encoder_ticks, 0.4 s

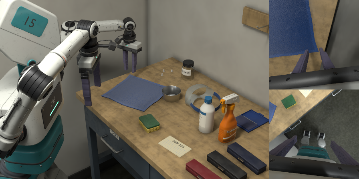R joints 147 7 -97 83 -34 97 -104, 304 25 1184, 0 0 -100, 0 -100 0, 128. L joints 13 104 -21 72 -74 88 -138, 322 674 934, 0 -1 -100, -90 43 0, 41. Torso joints 305. Camera 692 -1199 1981, -16 84 -53, 99 17 -2
3716,2129,941,2996,1658,3155,867,128,2201,3230,1811,2867,1201,3050,479,41,305

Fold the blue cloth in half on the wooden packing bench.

3716,2128,941,2996,1658,3156,867,128,2199,3227,1805,2873,1195,3039,496,41,305
